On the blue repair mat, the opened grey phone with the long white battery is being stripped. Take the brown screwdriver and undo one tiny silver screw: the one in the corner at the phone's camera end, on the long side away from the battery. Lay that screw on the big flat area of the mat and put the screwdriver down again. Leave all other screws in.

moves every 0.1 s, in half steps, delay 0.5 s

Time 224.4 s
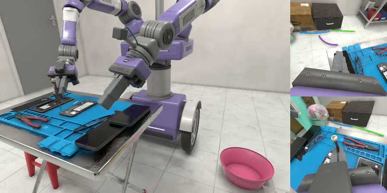C520 R421547395508554416400500490007e424454486 L473536343442564451435500576000e552470426

hold
hold
R503490501502500496500
R505482501504504491500
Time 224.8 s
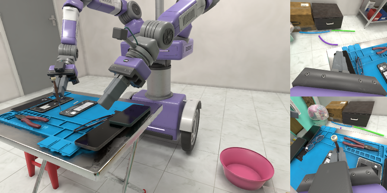C520 R420546395508554416400500490007e424453486 L473536343442564451435500576000e552470426

R510478501508510482500
R517484501515516470500
R523490503520522460500
R526498505522528454500 L499502503500502500500
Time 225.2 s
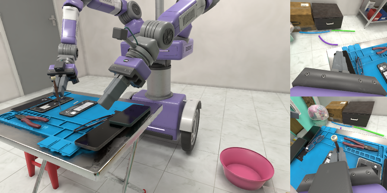C520 R421545395509554416400501490007e424453486 L473536343442564451435500576000e552470426

R529504506524530453500 L491508520501510497500
R530508508526530454500 L482516541502520492500
R527510510527532456500 L472526566502534487500
R526512512528534458500 L467532585503544486500
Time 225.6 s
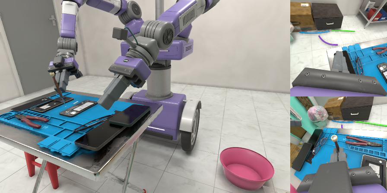C520 R423541395511559420402518500007e423449488 L473536343441564451435500576000e552470426

R528514511529536459500 L467534597505548488500
R529516513528536460500 L469530597506548490500
R529518513529538462500 L471530601505550492500
R527520514530540464500e511508487 L474528601504550495500e505524504
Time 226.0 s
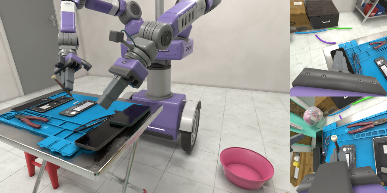C520 R430543396516568429417548528007e417452493 L470539349439567457444502583000e553471426

R527524514531540465500 L479528601505552497500e497524502
R524528513530540468500 L482526599503550498500e500530504
R521530511527534475500 L487524584503542501500e498532504
R517532509519526482500 L492524565503532501500
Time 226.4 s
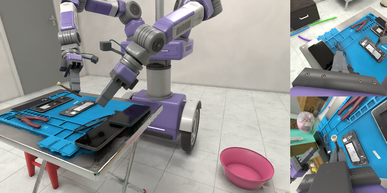C520 R436546399520577439446560558007e416455494 L464546370435574482477503597000e555476426

R510528506512516488500 L494522541501522502500
R504522502506508494500 L497520523501512502500
R501512502 L500510507
hold
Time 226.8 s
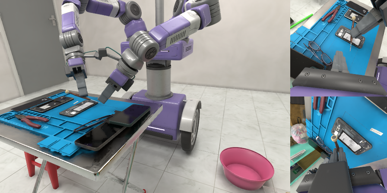C520 R441551402524584451482554583007e418457491 L459552392434575509514501599000e556482426

hold
R498504501 L494504501
R498508501499500503500 L486508504
L480512505
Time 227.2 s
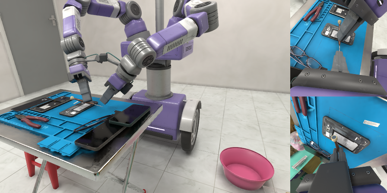C520 R443557403526586455495547588007e420460488 L458556399435574518528500596000e555487427

R502502499 L478514506
L482514506
R500502500 L489512502
L495510499
L498508501
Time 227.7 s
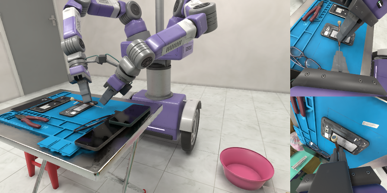C520 R443558403525586455495548588007e420461488 L457557400435574518527500596000e554488428

L498508501
L500506500
hold
hold
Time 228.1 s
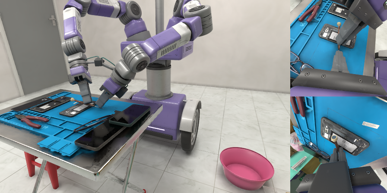C520 R443558403525586455494548588007e421461487 L453560401436574518527500596000e550490428

L500502500
R497500499
R496500500
R491500501
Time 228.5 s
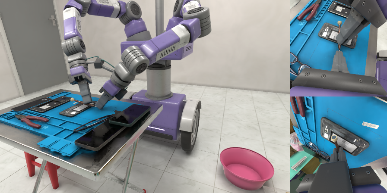C520 R443558403525586455494548588007e421461488 L453561401435574518527500596000e549491429

R489500502
R491500501
R491500501
R491500501
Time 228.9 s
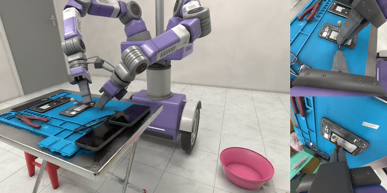C520 R443558403525586455494548588007e421461488 L453561401435574518527500596000e549491429

R492500502
R494500501
hold
hold
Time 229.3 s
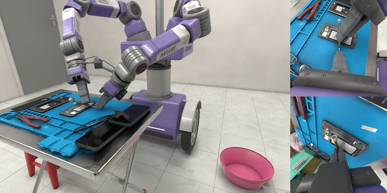C520 R441558403525586455494548588007e420462488 L453561401435574518527500596000e549491429

hold
R497496499 L500496500
R496494500 L502490499
R491488501 L502482499
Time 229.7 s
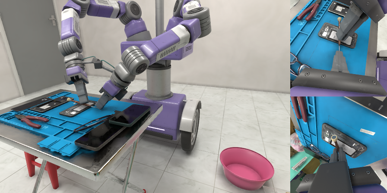C520 R439558404525586455494548588007e419462489 L453561401435574518527500596000e549491429

R491486501 L504478500
R491484501 L507476500
R496486500 L512478500
R498492501 L507486500
hold
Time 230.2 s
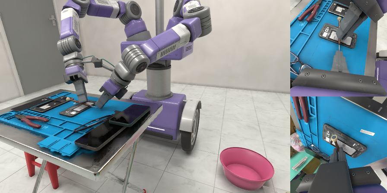C520 R439557404525586455494548588007e419462489 L453560401436574518527500596000e550490428

L500500500
hold
L503498501501500497540
L516490504501494497540
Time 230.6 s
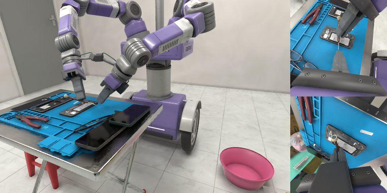C520 R437554404525586455494548588007e418460491 L455555401436574518527500596000e552487427

R500498500501502497500 L537480508500484496540
R509486504503506493500 L566478514499470491540
R518478508507512489500 L588480520503460489540
R536480514515524482500 L599482522503456489540e556374508
R549490520522532475500 L599486522501458490533e520352518
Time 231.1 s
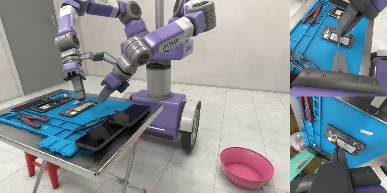C520 R437554404525586455494548588007e418460491 L455555401436575518527500596000e553486427

R548498518522532475500 L589488521501462495500
R541504518519530477500 L578488519501466497500
R542510517519530477500 L577488517501466497500e431388536
R546514519523532477500 L586484516501462497500e442408539
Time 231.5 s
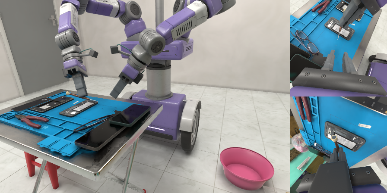C520 R440551405527586456504544590007e418458491 L471550404438579503503498600035e566471426

R549520520525534476500 L595484515499460498500e466432537
R543526518523530480500 L584484513497466499500e489454528
R531528514517522485500 L565490512497474499500e504472519
R518524508509512492500 L545494508499484498500
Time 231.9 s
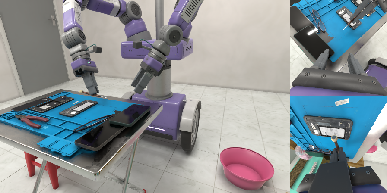C520 R450551409533587463532527591007e421454489 L490547408443581487476499597060e563440431

R508520505505506497500 L527496507499490498500
R501510502
L503500501500498500500
hold
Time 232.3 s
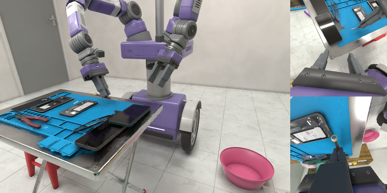C520 R459556413540586469555504583007e424455486 L508544411449581471450500587060e556425439

R500500500
hold
R502502499499500498500
R502504499
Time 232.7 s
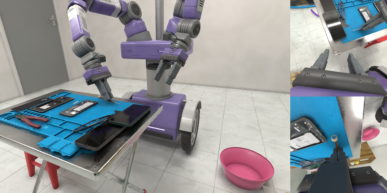C520 R461559413540587470559500581007e425458484 L513543412451581467445501583060e557422441

R500506500
R500508500
R500508500
R498508501
R497506499
hold
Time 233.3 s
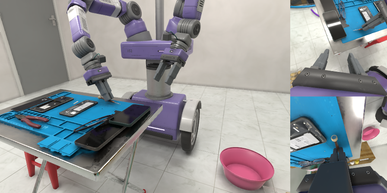C520 R461560413541586470559500581007e424458485 L513543413451581467444500583060e557422441

hold
R500502500
hold
hold
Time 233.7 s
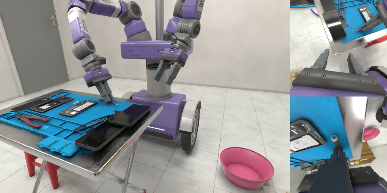C520 R461561413541586470559500581007e424460484 L513543413451581467445500583060e557422441

R500502500500500500517
hold
hold
hold
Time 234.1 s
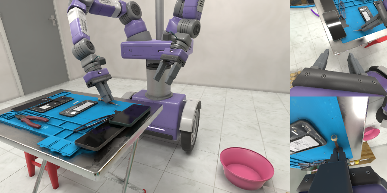C520 R461562413541586470559500581007e424460484 L514543413451581467445500583060e557422441

hold
hold
hold
hold
R500494500
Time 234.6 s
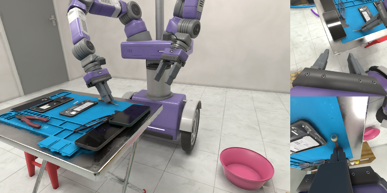C520 R461562413541586470559500581013e424460484 L514543413451581467445500583060e557422441

R500488500
R500478500
R499470503501502502500
R489466513501514502500
R474464527500526500500
R457466544498542501500
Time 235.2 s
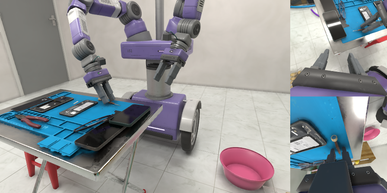C520 R461562413541586470559500581024e424460484 L513543413451581467445500583060e557422441

R446468558496556500500
R440468564493562497500 L500500500
R438470565492560495500
R446474558492552495500
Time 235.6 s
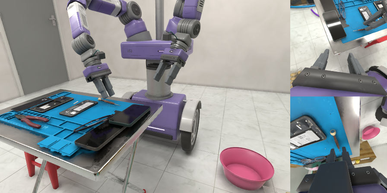C520 R460556415539586468562500578024e424453486 L513543413451581467445500583060e557422441

R458480546492540495500e489470537
R470486532493526497500e492482526
R482492520496518498500e494490517
R492496510
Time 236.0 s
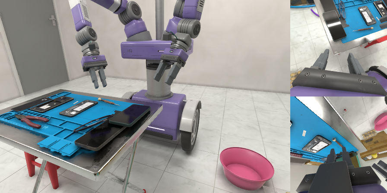C520 R450548426525585453587502549024e422437495 L514543413451581467445500583060e557422441

R499498503
R500500500
hold
hold
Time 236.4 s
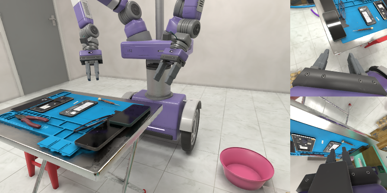C520 R440543436511581443598501520024e420430504 L513543413451581467445500583060e557422441

hold
hold
hold
hold
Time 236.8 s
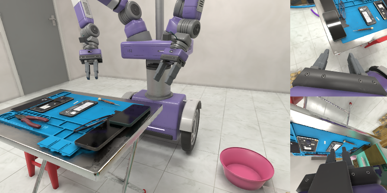C520 R439543438509581442599500516024e419430505 L513543413451581467445500583060e557422441

hold
hold
hold
hold
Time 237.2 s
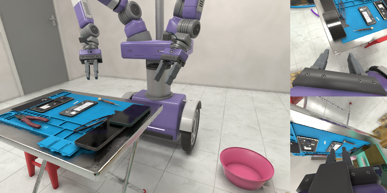C520 R439543438510581442599500516024e419430505 L513543413451581467445500583060e557422441

hold
hold
hold
hold
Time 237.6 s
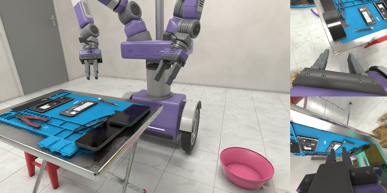C520 R439543438510581442599500516024e419430505 L513543413451581467445500583060e557422441

done
